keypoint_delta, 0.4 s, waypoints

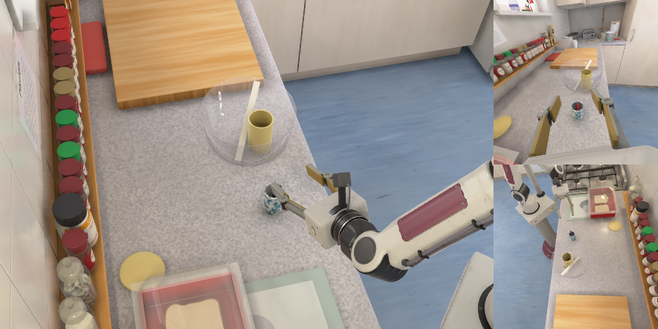R 109 926 691, -41 39 82, 87 -11 49, 70. Camera 1117, 1 78 62, 100 -1 0

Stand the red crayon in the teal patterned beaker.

R501491498500502499499500500
